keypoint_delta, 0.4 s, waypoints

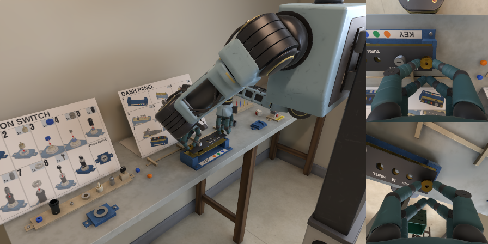R 192 548 1041, 5 100 -3, 42 1 91, 17, tips 19 -17 131, 19 17 130, -19 7 127, -19 -7 127. L 21 549 925, -4 100 5, -73 0 -69, 17, tips 18 16 130, 19 -18 132, -19 -7 127, -19 6 127. Base. Camera 1454, 0 44 90, 100 -1 0

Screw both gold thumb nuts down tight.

R496501494495500517501499476t500509497i500486495m500498499r500503499 L504500502513500523503500483t501490496i500520492m500507497r500494497 B500500500
